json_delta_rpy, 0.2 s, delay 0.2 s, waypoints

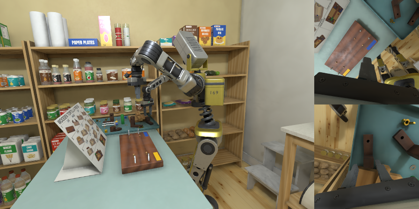R 465 -138 82, 0 0 -100, 48 88 0, 46. L 380 200 287, 0 1 -100, -48 -88 0, 0. Base. Camera -69 1107 439, 33 -92 -20, -94 -33 -4

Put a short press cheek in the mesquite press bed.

{"right": {"position": {"x": 5.2, "y": 2.2, "z": -1.9}, "rotation": {"roll": 0.0, "pitch": 0.0, "yaw": -12.0}}, "left": {"position": {"x": -0.4, "y": -0.1, "z": 0.5}}, "base": {"forward": 0.1, "left": 0.0, "turn_left": 0.0}}
